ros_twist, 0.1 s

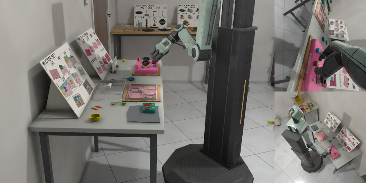R 121 -427 67, 26 -54 -80, 91 42 0, 16, tips 20 30 149, 21 78 150, 8 53 90, -13 48 79. Base. Camera 1319 1229 601, -50 -79 -35, -84 54 -1

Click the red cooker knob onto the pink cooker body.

twist: {linear: {x: 0.000, y: -0.001, z: -0.018}, angular: {x: 0.00, y: 0.00, z: 0.00}}
gripper: {position: 0.010}
thumb: {thumb_x: 0.001, thumb_y: 0.014, thumb_z: 0.000}
index: {index_x: -0.001, index_y: -0.020, index_z: 0.000}
middle: {middle_x: 0.000, middle_y: 0.000, middle_z: 0.000}
ring: {ring_x: 0.000, ring_y: 0.000, ring_z: 0.000}
cmd_vel: {linear: {x: 0.000, y: 0.000}, angular: {z: 0.00}}
